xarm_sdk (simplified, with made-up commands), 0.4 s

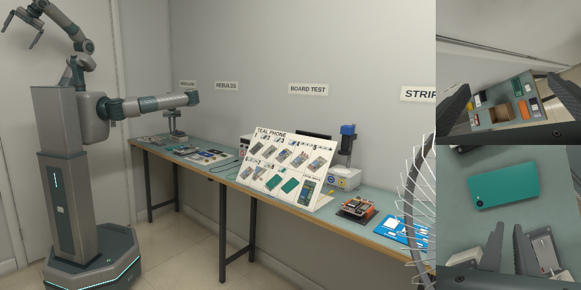R 569 -293 928, 0 0 -100, -57 82 0, 16. L -22 335 1539, -19 64 -75, 64 -49 -59, 128. Base. Camera -1104 -1292 1345, 90 34 -26, 36 -93 0
right.set_servo_cartesian([569.2, -293.3, 927.6, -180.0, -0.3, -145.5])
right.set_gripper_position(106)
left.set_servo_cartesian([-21.9, 335.1, 1539.3, -141.7, -18.4, 38.4])
left.set_gripper_position(850)
base.move(0.0, 0.0, 0.0)

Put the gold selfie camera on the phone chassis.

right.set_servo_cartesian([602.5, -179.3, 924.7, -179.9, 0.2, -161.7])
left.set_servo_cartesian([-21.6, 335.1, 1539.0, -141.8, -18.3, 38.4])
base.move(0.0, 0.2, 0.0)
